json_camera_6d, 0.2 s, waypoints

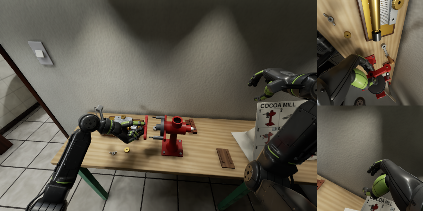R 365 -56 469, 3 38 93, 6 -92 38, 46, tips 15 16 124, 24 77 126, 6 77 125, -10 40 66, -21 39 60. L -73 98 577, 95 -19 23, -1 -78 -62, 16, tips 15 -31 124, 23 -61 125, 6 -63 125, -10 -43 56, -22 -42 51. Base. Head 4 40. Camera 605, 0 -77 -64
{"right": {"position": [0.365, -0.056, 0.469], "rotation": [-0.998, -0.044, 0.054, 0.061, -0.925, 0.376], "gripper": 0.046, "thumb": [0.015, 0.016, 0.124], "index": [0.024, 0.077, 0.126], "middle": [0.006, 0.077, 0.125], "ring": [-0.010, 0.040, 0.066], "little": [-0.021, 0.039, 0.060]}, "left": {"position": [-0.073, 0.098, 0.577], "rotation": [-0.302, -0.594, 0.745, -0.005, -0.781, -0.625], "gripper": 0.016, "thumb": [0.015, -0.031, 0.124], "index": [0.023, -0.061, 0.125], "middle": [0.006, -0.063, 0.125], "ring": [-0.010, -0.043, 0.056], "little": [-0.022, -0.042, 0.051]}, "base": [0.000, 0.000, 0.000], "head": [0.074, 0.690]}

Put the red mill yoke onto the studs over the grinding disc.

{"right": {"position": [0.366, -0.056, 0.470], "rotation": [-0.997, -0.045, 0.061, 0.064, -0.925, 0.375], "gripper": 0.046, "thumb": [0.015, 0.016, 0.124], "index": [0.024, 0.077, 0.126], "middle": [0.006, 0.077, 0.125], "ring": [-0.010, 0.041, 0.065], "little": [-0.021, 0.039, 0.059]}, "left": {"position": [-0.067, 0.099, 0.577], "rotation": [-0.298, -0.596, 0.746, -0.003, -0.781, -0.625], "gripper": 0.002, "thumb": [0.018, -0.055, 0.115], "index": [0.021, -0.049, 0.120], "middle": [0.006, -0.051, 0.120], "ring": [-0.011, -0.042, 0.056], "little": [-0.021, -0.042, 0.050]}, "base": [0.000, 0.000, 0.000], "head": [0.074, 0.690]}
